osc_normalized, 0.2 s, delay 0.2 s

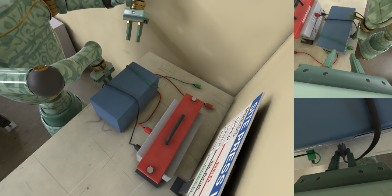R 432 36 49, 32 -12 -94, -40 -92 -2, 22. L 518 189 254, 0 -60 -80, -92 31 -23, 45. Base. Camera 721 -427 742, -10 53 -84, 97 24 3

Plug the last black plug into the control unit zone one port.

[0.028, -0.013, -0.005, 0.000, 0.000, 0.000, 0.99, -0.003, 0.002, 0.001, 0.000, 0.000, 0.000, 0.19, 0.000, 0.000, 0.000]
